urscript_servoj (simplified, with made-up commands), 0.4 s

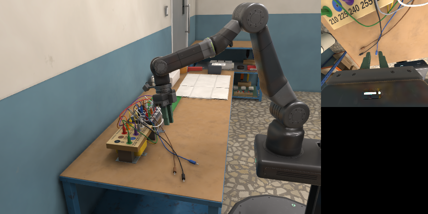R joints -22 35 73 13 78 34, 536 178 161, -18 16 -97, -27 -96 -11, 23. Torso joints 322. Base. Camera 294 1139 628, 25 -89 -38, -96 -26 -3
servoj([-0.3881, 0.6186, 1.2700, 0.2223, 1.3687, 0.5894])
rq_move(201)
set_torso([0.322])
set_base([0.000, 0.000, 0.0000])

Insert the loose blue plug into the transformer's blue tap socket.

servoj([-0.3080, 0.7888, 1.1918, 0.4485, 1.6720, 0.6202])
set_base([0.000, 0.000, -0.0001])
